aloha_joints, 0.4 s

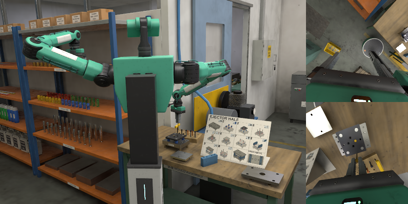R joints 90 37 -123 111 -104 59 -60, 491 -174 195, 1 0 -100, 68 74 1, 10. L joints 42 123 -18 120 125 -100 17, 300 504 642, 0 0 -100, 0 -100 0, 110. Torso joints 868. Base. Camera -1424 -196 773, 97 11 -22, 10 -99 -4
[0.726, 2.139, -0.319, 2.100, 2.184, -1.741, 0.288, 1.00, 1.572, 0.652, -2.148, 1.938, -1.808, 1.032, -1.046, 0.09, 0.868, 0.000, 0.000, 0.000]

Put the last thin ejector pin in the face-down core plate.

[0.725, 2.139, -0.320, 2.101, 2.182, -1.739, 0.289, 1.00, 1.534, 0.660, -2.180, 2.039, -1.921, 1.030, -0.912, 0.00, 0.869, 0.000, 0.000, 0.000]
